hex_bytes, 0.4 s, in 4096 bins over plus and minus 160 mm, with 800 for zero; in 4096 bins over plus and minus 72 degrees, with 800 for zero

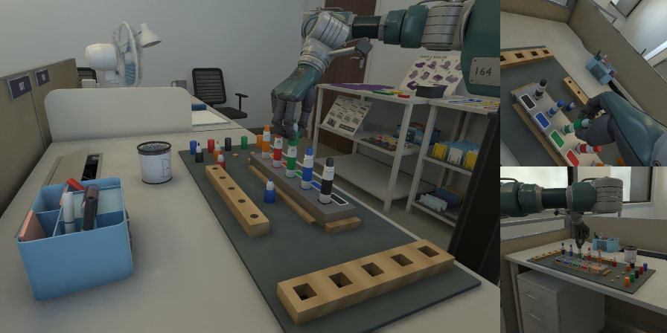R 103 161 620, 4 100 2, -76 4 -65, 16, tips 14 34 126, 22 64 124, 3 64 123, -10 40 66, -21 39 59. Base. Camera 304, 1 36 93, 100 -3 0

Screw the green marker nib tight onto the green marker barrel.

80580486D7FE810944FE3800800800800800800800800800800800800800800800800800800
